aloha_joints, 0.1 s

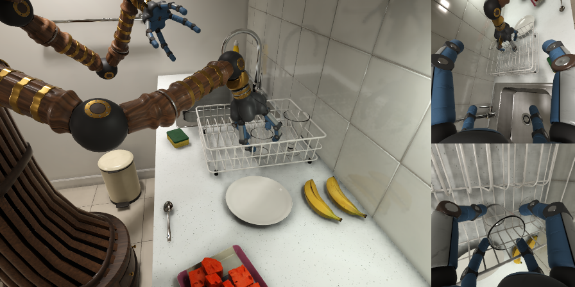R joints 30 68 -77 76 48 -80 91, 911 -171 100, 39 -3 -92, 62 -73 29, 95, tips 0 -58 179, 57 0 179, 0 57 179, -57 0 179. L joints 55 42 -44 130 71 -89 78, 662 189 377, 57 -65 -50, -79 -61 -9, 195, tips 0 110 179, 110 0 179, 0 -110 179, -110 0 179. Torso joints 426. Camera 626 -898 593, 14 82 -56, 98 -18 -1
[0.956, 0.735, -0.760, 2.276, 1.242, -1.551, 1.361, 1.00, 0.000, 0.110, 0.179, 0.110, 0.000, 0.179, 0.000, -0.110, 0.179, -0.110, 0.000, 0.179, 0.517, 1.193, -1.350, 1.324, 0.846, -1.399, 1.581, 0.49, 0.000, -0.058, 0.179, 0.057, 0.000, 0.179, 0.000, 0.057, 0.179, -0.057, 0.000, 0.179, 0.426]

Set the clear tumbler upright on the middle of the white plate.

[0.956, 0.735, -0.760, 2.276, 1.242, -1.551, 1.361, 1.00, 0.000, 0.110, 0.179, 0.110, 0.000, 0.179, 0.000, -0.110, 0.179, -0.110, 0.000, 0.179, 0.518, 1.189, -1.351, 1.327, 0.843, -1.398, 1.581, 0.49, 0.000, -0.057, 0.178, 0.058, 0.000, 0.179, 0.000, 0.058, 0.179, -0.058, 0.000, 0.179, 0.426]
